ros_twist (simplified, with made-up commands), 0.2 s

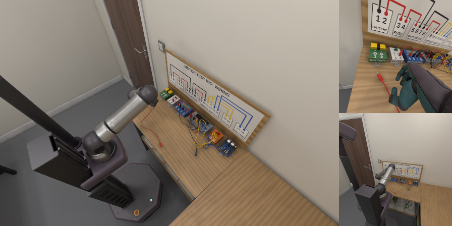R 526 265 884, 14 22 -97, 85 -52 0, 10, tips 17 29 106, 18 64 108, 7 43 74, -10 40 66, -22 39 59. Base. Camera 174 -523 1862, 33 50 -80, 78 -62 -7

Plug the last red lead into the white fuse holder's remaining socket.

twist: {linear: {x: 0.067, y: 0.021, z: -0.052}, angular: {x: 0.41, y: -0.32, z: -0.61}}
gripper: {position: 0.010}
thumb: {thumb_x: 0.000, thumb_y: 0.000, thumb_z: 0.000}
index: {index_x: 0.000, index_y: 0.000, index_z: 0.000}
middle: {middle_x: 0.000, middle_y: 0.000, middle_z: 0.000}
ring: {ring_x: 0.000, ring_y: 0.000, ring_z: 0.000}
little: {little_x: 0.000, little_y: 0.000, little_z: 0.000}
cmd_vel: {linear: {x: 0.000, y: 0.000}, angular: {z: 0.00}}
